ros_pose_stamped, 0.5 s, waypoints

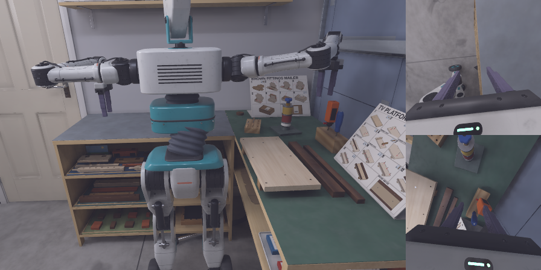R 187 -706 266, 0 1 -100, 28 -96 -1, 59. L 302 421 172, 0 0 -100, 100 3 0, 81. Base. Camera -1040 -46 542, 93 -3 -36, -4 -100 -2
right_pose: {position: {x: 0.1866, y: -0.7056, z: 0.2662}, orientation: {x: -0.990, y: -0.142, z: 0.000, w: 0.004}}
right_gripper: {position: 0.0591}
left_pose: {position: {x: 0.3018, y: 0.4207, z: 0.1721}, orientation: {x: -0.697, y: -0.717, z: 0.002, w: 0.001}}
left_gripper: {position: 0.0805}
base: {forward: 0.0000, left: 0.0000, turn_left: 0.000}

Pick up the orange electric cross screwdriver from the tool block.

right_pose: {position: {x: 0.1822, y: -0.7523, z: 0.2579}, orientation: {x: -1.000, y: -0.003, z: -0.002, w: 0.000}}
right_gripper: {position: 0.0640}
left_pose: {position: {x: 0.3020, y: 0.4206, z: 0.1725}, orientation: {x: -0.697, y: -0.717, z: 0.002, w: 0.001}}
base: {forward: -0.0002, left: 0.0000, turn_left: 0.000}
